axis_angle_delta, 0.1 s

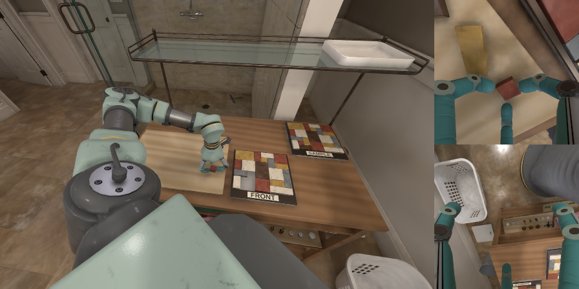R 367 -264 235, 0 0 -100, 0 100 0, 142, tips 0 -82 147, 71 41 147, -71 41 147. L 360 393 23, 0 0 -100, 46 -89 0, 39, tips 0 28 133, 24 -14 132, -24 -14 132. Base. Head 47 46. Camera 80 60 622, 47 51 -72, 73 -68 0

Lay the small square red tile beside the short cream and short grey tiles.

right position: 0.0 0.0 0.0; rotation: 0.99 -0.03 -0.10 0.1
left position: 0.0 0.0 -0.2; rotation: 0.03 -1.00 0.05 0.1; gripper: 3.9; thumb: 0.0 0.0 0.0; index: 0.0 0.0 0.0; middle: 0.0 0.0 0.0
base: 0.0 0.0 0.0
